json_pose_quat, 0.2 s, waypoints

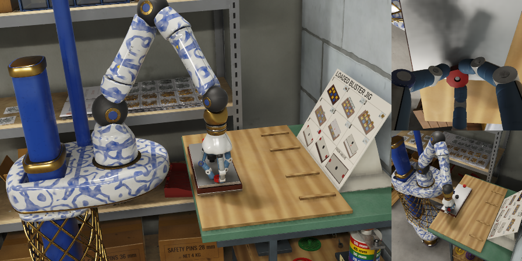R 371 -149 66, -1 0 -100, 89 -46 -1, 23, tips 0 -18 145, 19 1 144, -14 15 145. Base. Camera 195 -1430 766, 8 92 -39, 99 -12 -6
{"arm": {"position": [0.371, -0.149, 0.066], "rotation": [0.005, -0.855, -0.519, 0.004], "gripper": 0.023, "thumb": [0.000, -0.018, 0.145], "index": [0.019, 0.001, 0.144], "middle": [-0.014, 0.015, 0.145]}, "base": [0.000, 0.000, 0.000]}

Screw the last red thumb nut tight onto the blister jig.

{"arm": {"position": [0.372, -0.151, 0.066], "rotation": [0.005, -0.875, -0.484, 0.004], "gripper": 0.008, "thumb": [0.000, -0.016, 0.144], "index": [0.013, 0.001, 0.143], "middle": [-0.011, 0.011, 0.144]}}
